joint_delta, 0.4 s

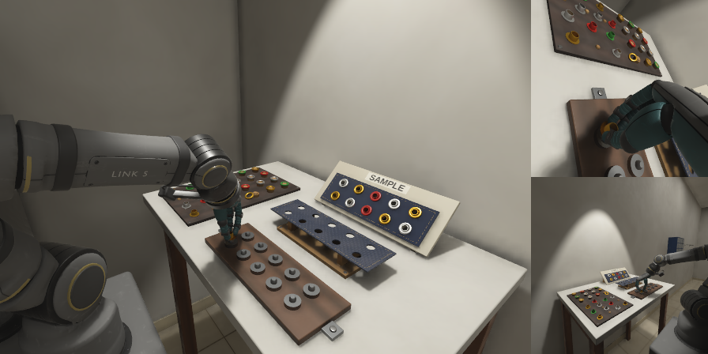R joints -41 -39 -46 137 -3 44 -43, 344 -2 30, 0 0 -100, 78 63 0, 8, tips 13 28 105, 18 49 105, 4 47 104. Torso joints 380. Base. Camera 106 -458 359, 54 75 -38, 81 -58 0

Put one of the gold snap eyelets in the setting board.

R489508475520501472484492t500507498i500495499m500499500 T499 B500500500
